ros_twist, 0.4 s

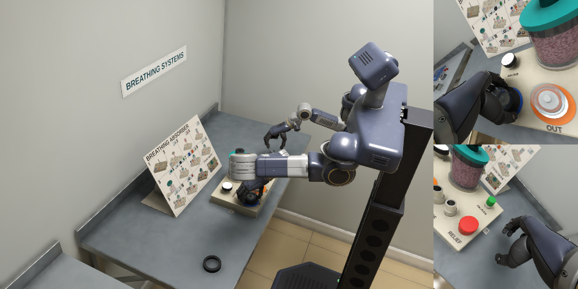R 413 -280 929, 0 1 -100, 97 25 0, 50, tips 15 14 124, 24 79 125, 7 80 125, -9 40 66, -21 39 59. L 399 87 886, 0 0 -100, -88 -47 0, 62, tips 15 -8 124, 21 -84 125, 4 -86 125, -13 -82 122, -28 -83 109. Base. Camera 51 1197 1928, 35 -75 -56, -90 -44 3

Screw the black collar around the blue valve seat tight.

right_twist: {linear: {x: 0.000, y: 0.001, z: 0.000}, angular: {x: 0.00, y: 0.00, z: 0.00}}
right_gripper: {position: 0.050}
right_thumb: {thumb_x: 0.000, thumb_y: 0.000, thumb_z: 0.000}
right_index: {index_x: 0.000, index_y: 0.000, index_z: 0.000}
right_middle: {middle_x: 0.000, middle_y: 0.000, middle_z: 0.000}
right_ring: {ring_x: 0.000, ring_y: 0.000, ring_z: 0.000}
right_little: {little_x: 0.000, little_y: 0.000, little_z: 0.000}
left_twist: {linear: {x: -0.010, y: -0.001, z: -0.001}, angular: {x: 0.00, y: 0.00, z: -1.84}}
left_gripper: {position: 0.045}
left_thumb: {thumb_x: 0.002, thumb_y: -0.028, thumb_z: -0.005}
left_index: {index_x: 0.000, index_y: 0.017, index_z: -0.002}
left_middle: {middle_x: 0.001, middle_y: 0.009, middle_z: -0.001}
left_ring: {ring_x: 0.000, ring_y: 0.008, ring_z: 0.000}
left_little: {little_x: 0.000, little_y: 0.005, little_z: 0.000}
cmd_vel: {linear: {x: 0.000, y: 0.000}, angular: {z: 0.000}}
